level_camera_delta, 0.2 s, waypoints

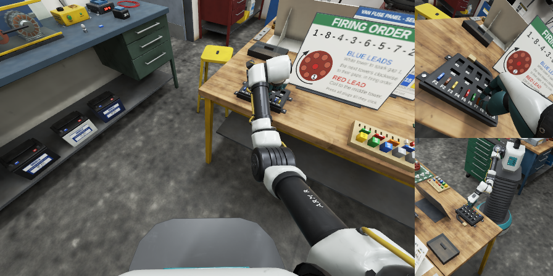R 279 474 591, 3 100 6, 54 -7 84, 0, tips 13 40 124, 16 55 125, 7 45 63, -11 42 56, -22 42 51. Base. Camera 531, 0 81 59, 100 0 0

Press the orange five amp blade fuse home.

R500513498498500500500t504516494i503485494m500500501r500500500l501499501
